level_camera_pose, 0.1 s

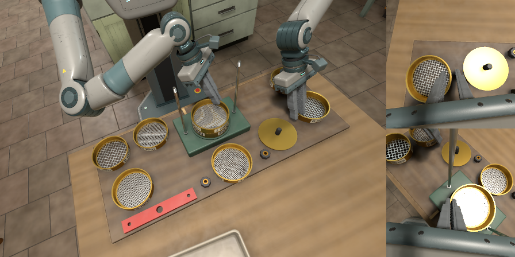R 23 541 447, 39 91 -18, -45 2 -90, 4. L 294 600 416, 24 91 -33, -81 0 -58, 26. Base. Camera 644, -9 84 53, 99 10 0
R506635362539591482455502410004 L574650354524591467419500442026 B500500500

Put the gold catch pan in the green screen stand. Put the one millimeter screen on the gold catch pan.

R506635362538591482455501410000
